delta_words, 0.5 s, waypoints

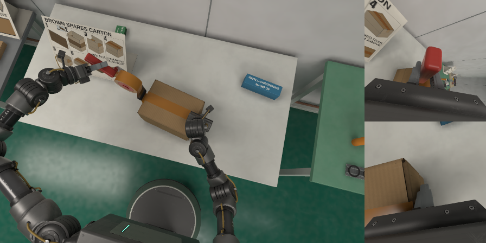R 96 1130 274, 21 87 45, 90 0 -43, 0. L -328 909 440, 77 39 50, 57 -78 -27, 22. Base. Camera 1271, 0 98 22, 100 0 0

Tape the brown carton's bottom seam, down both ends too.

R left 1 down 2 tipaway 0 open 1 L left 2 down 18 away 2 tipright 1 close 22 B500500500
